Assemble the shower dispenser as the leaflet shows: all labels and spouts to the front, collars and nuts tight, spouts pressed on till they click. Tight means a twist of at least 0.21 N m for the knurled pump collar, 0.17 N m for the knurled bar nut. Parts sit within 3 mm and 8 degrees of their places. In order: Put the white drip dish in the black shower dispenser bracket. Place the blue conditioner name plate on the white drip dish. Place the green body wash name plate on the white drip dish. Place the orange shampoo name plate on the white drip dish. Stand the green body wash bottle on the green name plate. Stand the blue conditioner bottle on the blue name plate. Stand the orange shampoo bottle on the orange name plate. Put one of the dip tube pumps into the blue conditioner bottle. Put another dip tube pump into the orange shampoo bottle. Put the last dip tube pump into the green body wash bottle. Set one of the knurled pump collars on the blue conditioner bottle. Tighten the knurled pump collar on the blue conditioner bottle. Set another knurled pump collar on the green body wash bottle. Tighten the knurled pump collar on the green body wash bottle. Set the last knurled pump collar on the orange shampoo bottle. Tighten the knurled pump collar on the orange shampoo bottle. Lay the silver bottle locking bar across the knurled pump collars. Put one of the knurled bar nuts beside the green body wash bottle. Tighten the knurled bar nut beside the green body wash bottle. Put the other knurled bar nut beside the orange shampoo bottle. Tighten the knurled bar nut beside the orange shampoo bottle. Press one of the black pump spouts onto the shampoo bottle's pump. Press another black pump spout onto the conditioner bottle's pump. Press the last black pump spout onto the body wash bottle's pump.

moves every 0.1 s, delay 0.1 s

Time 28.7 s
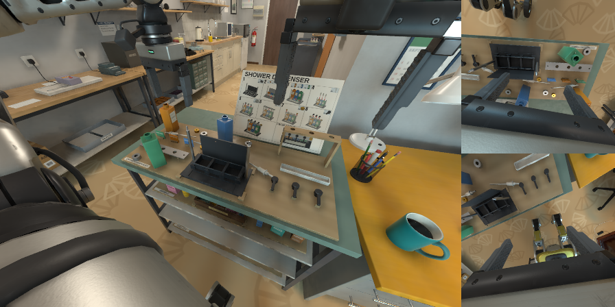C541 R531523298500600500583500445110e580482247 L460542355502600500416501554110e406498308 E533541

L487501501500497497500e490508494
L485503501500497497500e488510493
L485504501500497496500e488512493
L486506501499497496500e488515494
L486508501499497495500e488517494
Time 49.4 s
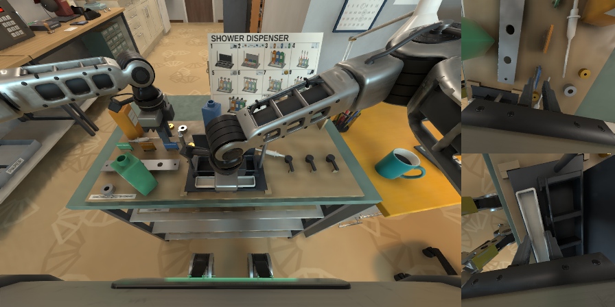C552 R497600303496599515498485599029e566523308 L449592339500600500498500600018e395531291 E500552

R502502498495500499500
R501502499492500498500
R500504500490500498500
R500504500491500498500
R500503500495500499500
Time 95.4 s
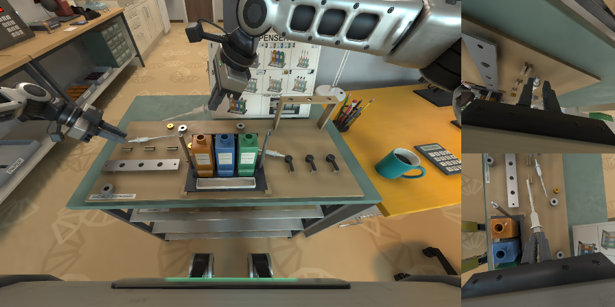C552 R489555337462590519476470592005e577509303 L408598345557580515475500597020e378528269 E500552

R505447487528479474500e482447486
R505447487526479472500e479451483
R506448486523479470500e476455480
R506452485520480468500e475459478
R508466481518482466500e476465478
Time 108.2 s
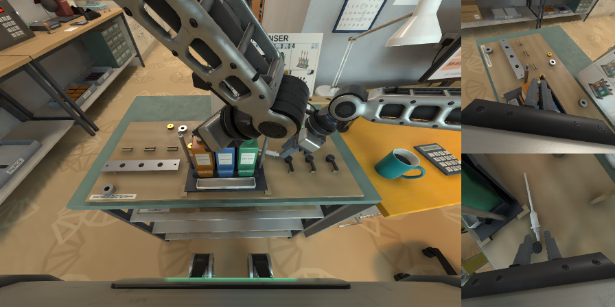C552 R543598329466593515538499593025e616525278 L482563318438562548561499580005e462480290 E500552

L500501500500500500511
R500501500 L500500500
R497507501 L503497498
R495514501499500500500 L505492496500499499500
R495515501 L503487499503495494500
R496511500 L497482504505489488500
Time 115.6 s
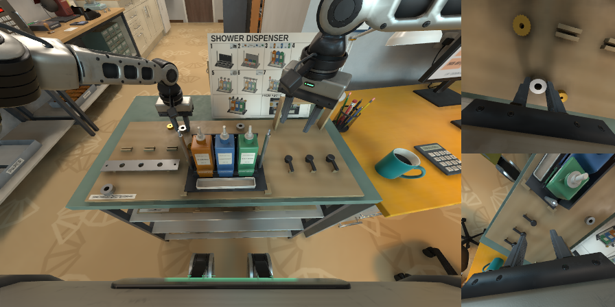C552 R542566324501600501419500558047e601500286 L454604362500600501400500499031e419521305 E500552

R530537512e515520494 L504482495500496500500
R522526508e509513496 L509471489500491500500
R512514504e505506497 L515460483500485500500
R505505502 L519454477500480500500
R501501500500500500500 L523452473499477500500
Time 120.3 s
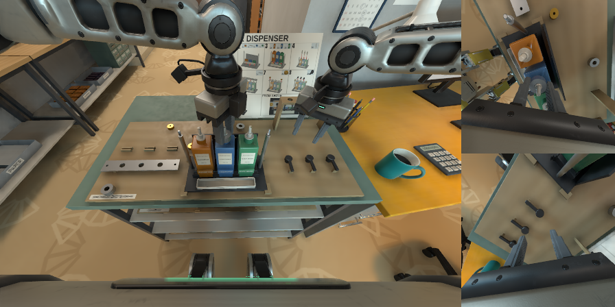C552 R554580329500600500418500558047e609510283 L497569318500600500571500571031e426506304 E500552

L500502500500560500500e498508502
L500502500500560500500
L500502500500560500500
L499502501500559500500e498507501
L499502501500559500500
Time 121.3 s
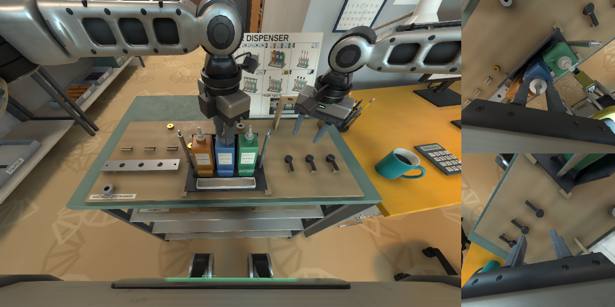C552 R554580329500600500418500558047e608510283 L497569318500600500558500418031e425513306 E500552

L500500500
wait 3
L500501500500475500510
L500501501500451500500
L500501500500441500500e500491498
L500500500500440500500
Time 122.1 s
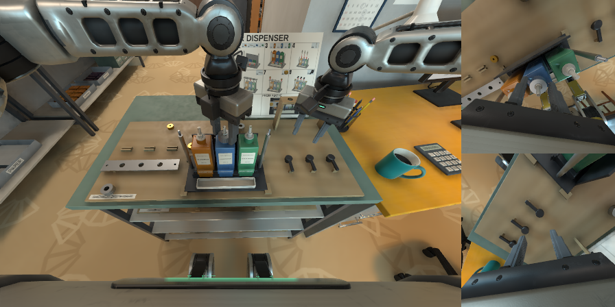C552 R554580329500600500418500558047e608510283 L497569318501600500588500452041e425512305 E500552

L500500500500440500500
L500500500500440500500e501491498
L500500500500440500500
L500499500500440500500
L500500500499440500500e502491498
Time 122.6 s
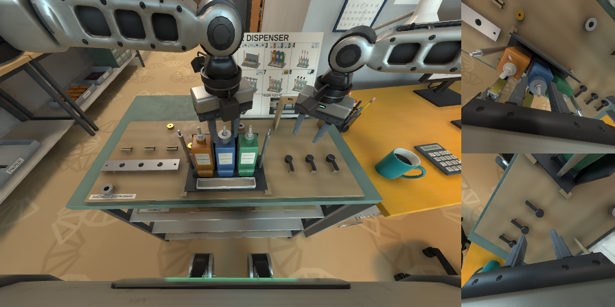C552 R554580329500600500418500558047e608510283 L497569318500600501583499556041e426507304 E500552

L500500500499440500500
L500500500500440500500
L500500500500440500500e502489497
L500500500500440500500
L500500500500440500500
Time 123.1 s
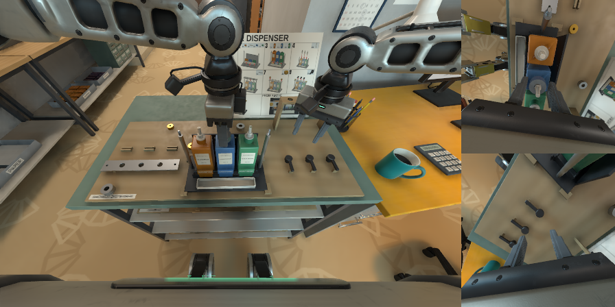C552 R554580329500600500418500558047e609510283 L497569318500600501487500599041e427502303 E500552

L500500500500440500500e503489496
L500500500500440500500
L500499500500440499500e504486495
L500500500500440499500
L500500500500440500500e505487495
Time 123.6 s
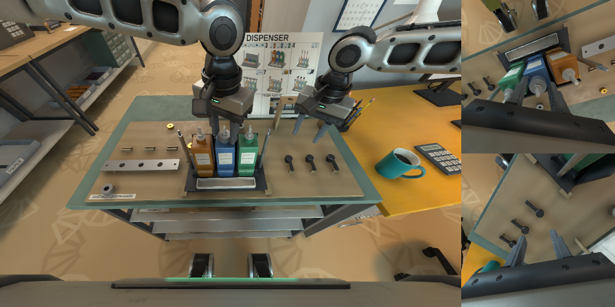C552 R554580329500600500418500558047e608510283 L497569318500600501406500533041e429496300 E500552

L500500500499440500500
L500500500500440500500e506485493
L500500500500440500500
L500500500500440500500e508483492
L500500500500440499500
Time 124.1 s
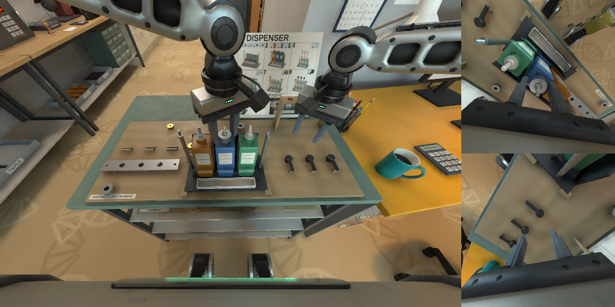C552 R554580329500600500418500558047e608510283 L497569318500600500427500431041e433488297 E500552

L500500500500440500500e510483490
L500500500500444500500
L500499500500464500500
L500500500500490500478
L500500500500522500500
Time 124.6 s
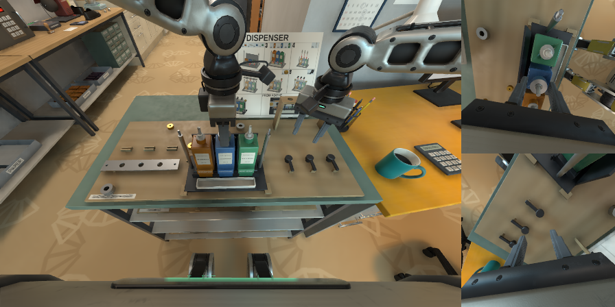C552 R554580329500600500418500558047e608510283 L497569318500600500506500400041e436482294 E500552

L500500500500547500500e491512508
L500500500500559500500
L500500500500560500500e490515508
L500501500500560500500
L500500500500560500500e492515507
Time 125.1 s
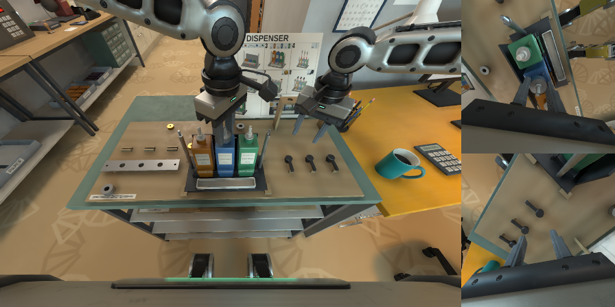C552 R554580329500600500418500558047e609510283 L497569318500600500426500432031e431490298 E500552

L500500500500560500500
L500501500500560500500e494513505
L500501500500560500500
L500500500500560500500
L499500500500560501500e497512505
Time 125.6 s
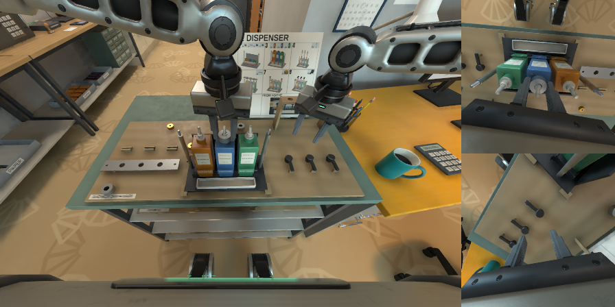C552 R554580329500600500418500558047e608510283 L497569318501600500403501525031e429496301 E500552

L499500500501560501500
L500500500501560500500e498509503
L500501501500560500500
L500501501500561500500e499510503
L500501500501561500500
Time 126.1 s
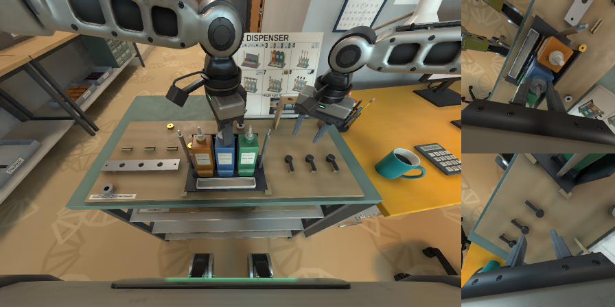C552 R554580329500600500418500558047e608510283 L497569318501600500489500599031e427504303 E500552

L500501500501560500500
L500501501501560500500e498507502
L500501501501560500500
L500501500501560500500
L500501500500560500500e499509502
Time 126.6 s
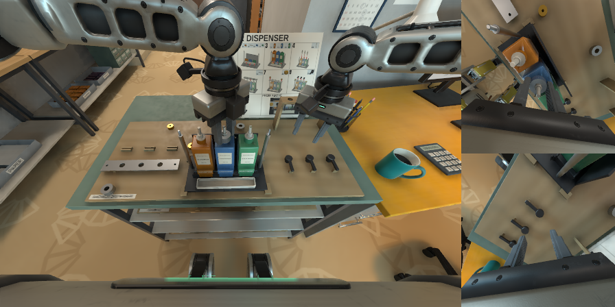C552 R554580329500600500418500558047e608510283 L497569318500600500584500555031e426509305 E500552

L500501500500560500500
L500501500500560500500
L500501500500560500500e499506501
L500501500500560500500
L500501500500557500500
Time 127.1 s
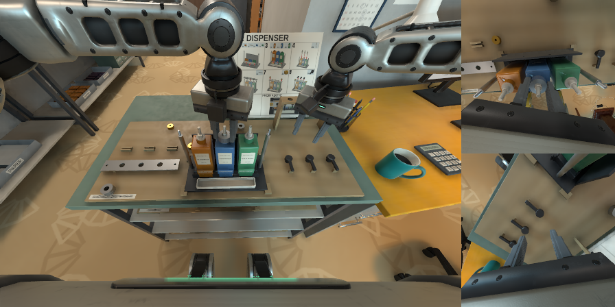C552 R554580329500600500418500558047e609510283 L497569318500600500587500451031e425513305 E500552

L500500500500536500500
L500500500500510500510
L500500500500480500500e500494499
L500500500500457500500
L500500500500446500500
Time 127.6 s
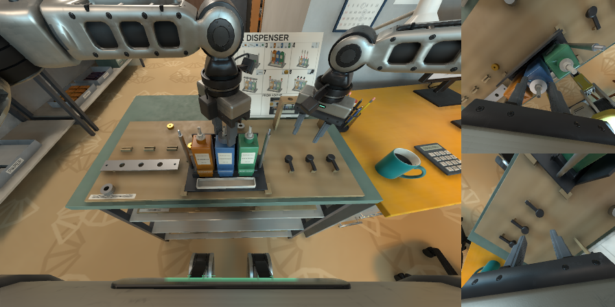C552 R554580329500600500418500558047e608510283 L497569318500600500574500433041e425513305 E500552

L500500500500445500500e501494499
L500500500500445500500
L500500500500445500500e501491498
L500500500500444500500
L500499500500444500500
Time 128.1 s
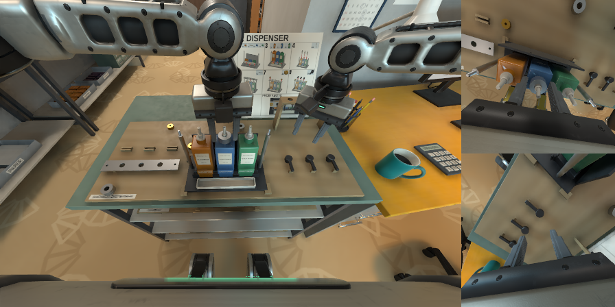C552 R554580329500600500418500558047e608510283 L497570318500600501596500527041e426509305 E500552

L500500500499445500500e501491498
L500501500499445500500
L500500500500444500500
L500500500500444500500e501490497
L500499500500445500500
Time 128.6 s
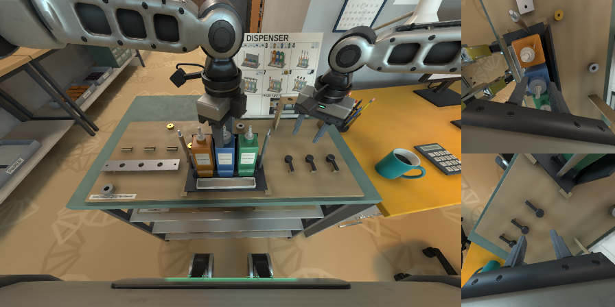C552 R554580329500600500418500558047e608510283 L497570318500600500527500596041e426505303 E500552

L500500500500445500500
L500500500500445500500e502490497
L500500500500445500500
L500500500500445500500
L500500500500444500500e503489496
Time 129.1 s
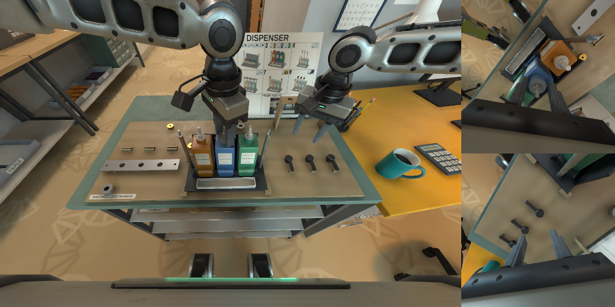C552 R554580329500600500418500558047e608510283 L497570318500600501433500574041e428500302 E500552

L500500500500444500500
R500500500 L500500500500445499500e504487495
L500500500500445499500
L500499500500448500500
L500500500500467500500
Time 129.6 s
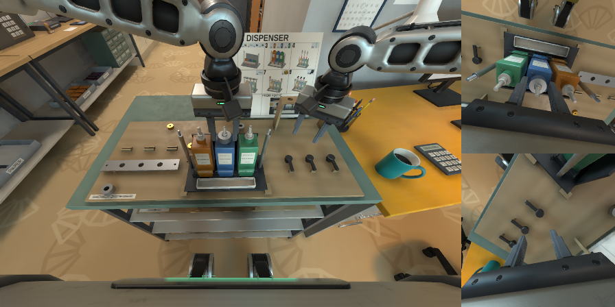C552 R554580329500600500418500558047e608510283 L497570318500600501400500492041e429495300 E500552

L500500500500488500500
hold
hold
L500500500500523500478e498503501
L500500500500547500500
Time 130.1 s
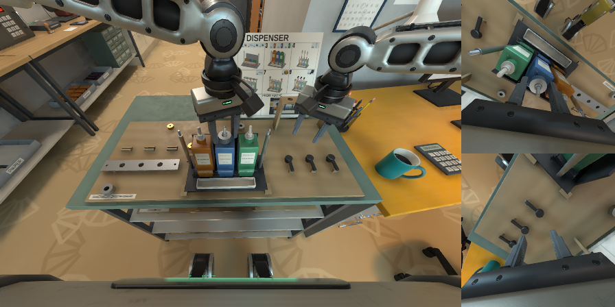C552 R554580329500600500418500558047e608510283 L497570318500600501407500463041e430493299 E500552

L500500500500557500500
L500500500500557500500e496512505
L500500500500557500500
L500500500500557500500e497509503
L500500500500557500500
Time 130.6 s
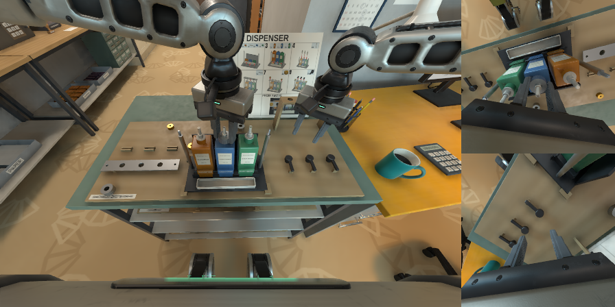C552 R554580329500600500418500558047e608510283 L497570318501600500422500563031e427500302 E500552

L500500500500557501500
L500500500501557500500e498510503
L499500500501557500500
L500500501500558500500e498508502
L500500501500558500500
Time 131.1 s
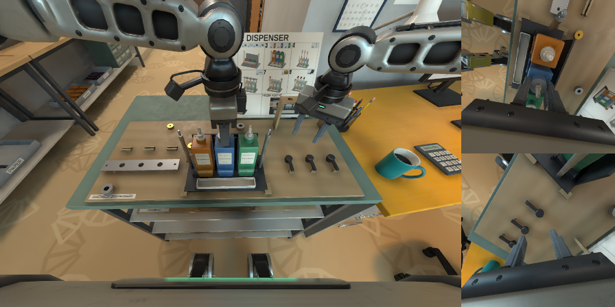C552 R554580329500600500418500558047e608510283 L497570318501600500505500600031e426505303 E500552

L500500500501558500500
L500501500501555500500e499507502
L500501500500542500500
L500500500500487500500
hold
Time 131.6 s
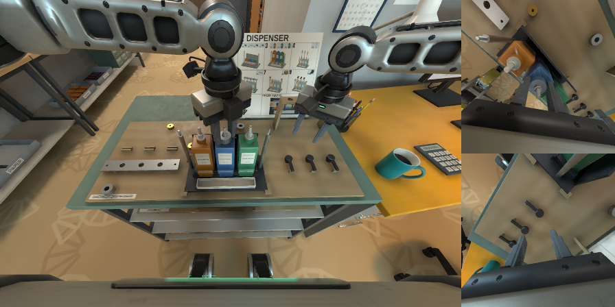C552 R554580329500600500418500558047e608510283 L497570318500600500584500554032e426509305 E500552

hold
hold
hold
L500500500500522500500
L500500500500544500500
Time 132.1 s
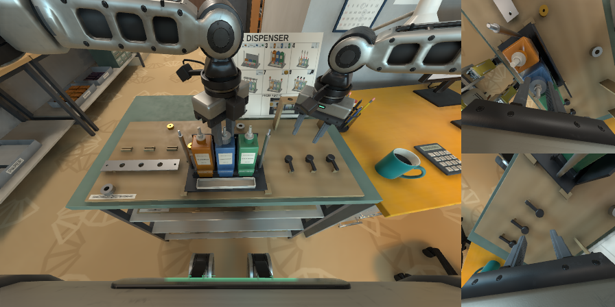C552 R554580329500600500418500558047e608510283 L497570318500600500571500571031e426508304 E500552

L500500500500554500500e499506501
L500500500501552500500
L500500500501540500500
L500500500499486500500
L500500500499471500500
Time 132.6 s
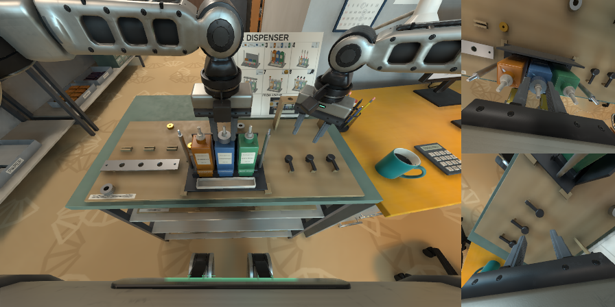C552 R554580329500600500418500558047e608510283 L497569318500600500600500502032e425512305 E500552

hold
hold
hold
L500500500500524500500e500499500
L500500500500544500500
L500500500500535500500
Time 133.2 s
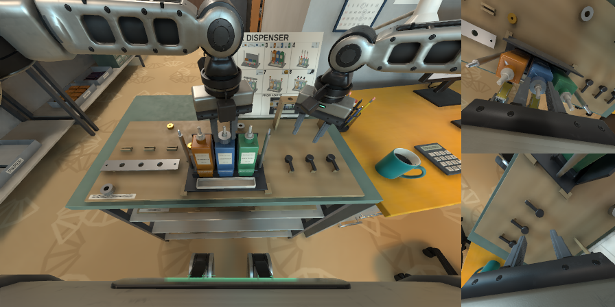C552 R554580329500600500418500558047e608510283 L497570318500600500600500504031e426512305 E500552

L500500500500514500510
hold
hold
hold
R499501501
R493502505500496500500 L500495500500499500500
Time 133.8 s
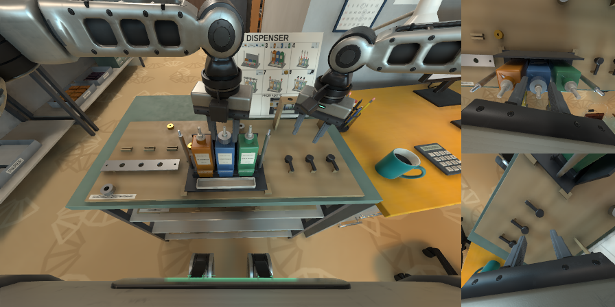C552 R554580329500600500418500558047e608510284 L497570318500600500598500482041e426513305 E500552

R486503511500492500500 L499488502500497500500
R475506520500486500500 L497477508500490500500
R466509527500480500500 L494469513500482500507e497481494
R460510532500475500500 L485469515500471500500
R458510533501472500500 L474476514500463500500
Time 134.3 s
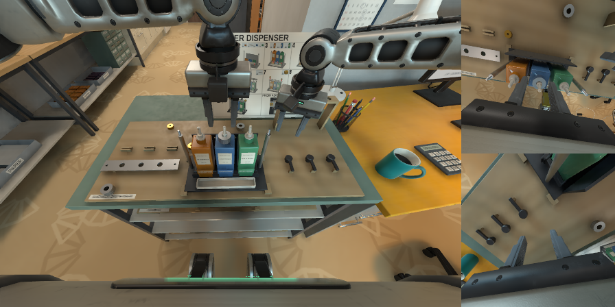C552 R540583340500600499405500532047e594512296 L493557323500600500600500508041e424506303 E500552

R456510534501470500500e452510526 L460491508500459500500
R457511534501470500500e449512523 L450506501500458500500
R458514535501474500500e447517519 L444514496500457500500
R460516534501479500500 L443517495500457501500
R467518529501484500500 L442517495500457501500
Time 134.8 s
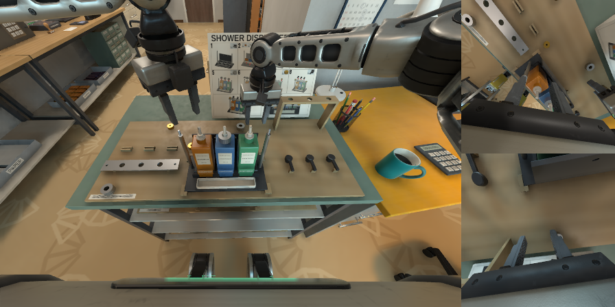C552 R520590356501600500401500487047e573518306 L471559324501600500571499571048e407506296 E500552

R474519523501489501500 L442518494499457500500e459511467
R485517515501494500500 L442517494500457500500e462511464
R494512507501497500500 L443517494500457501500e466513463
R499506503 L445518492500457501500e470514462
L448521489500458500500
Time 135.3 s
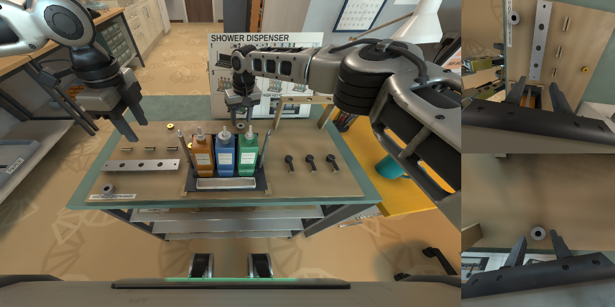C552 R511597365500600500404500472047e554528308 L440568321500600501499499600048e385512277 E500552

L454526482500459500500
L461532474499461501500
L468535467499463501500
L473537464500464500500
L478536468500469500500
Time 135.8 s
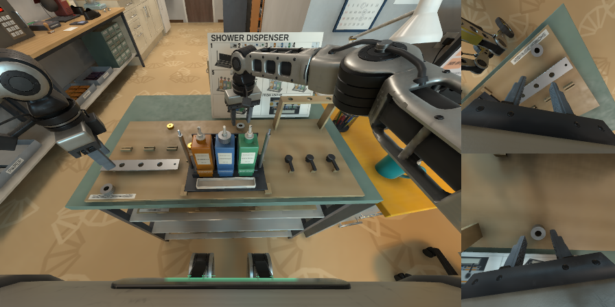C552 R511598365500600500404500473047e554528308 L417586306500600501428500569048e372525250 E500552

L482533475500475500500
L489524485500485501500
L495515492500493501500
L499507497
hold
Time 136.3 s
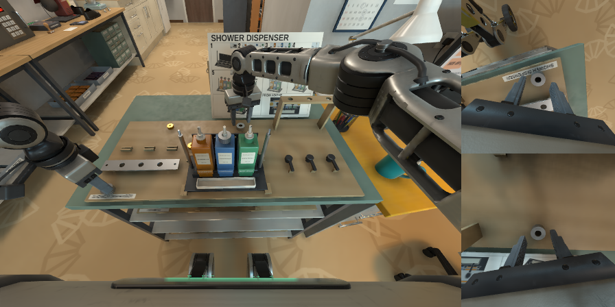C552 R510598365500600500404500473047e554528308 L412597299499600501413499549048e370528242 E500552

hold
R500508500
R500515499
R500516499499500500500
R500511500
